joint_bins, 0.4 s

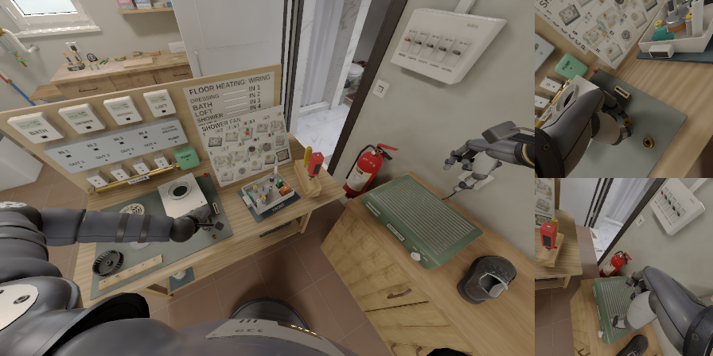R joints 79 88 -64 121 72 -75 43, 470 -400 387, 0 0 -100, 99 -14 0, 37, tips 15 11 124, 15 82 126, 6 44 74, -10 40 66, -22 39 60. L joints 53 63 -106 114 3 -56 104, 416 294 27, 0 0 -100, -98 -18 0, 6, tips 15 -32 125, 15 -61 126, 7 -44 69, -10 -41 61, -21 -40 55. Torso joints 810. Base. Head 8 50. Camera 127 11 717, 64 9 -77, 14 -99 0

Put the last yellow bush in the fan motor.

128 128 128 127 128 128 128 97 128 128 128 128 128 128 128 128 128 128 128 128 128 128 128 141 115 137 131 153 112 113 0 128 128 128 128 128 128 128 128 128 128 128 128 128 128 128 128 128 128 128 128 128
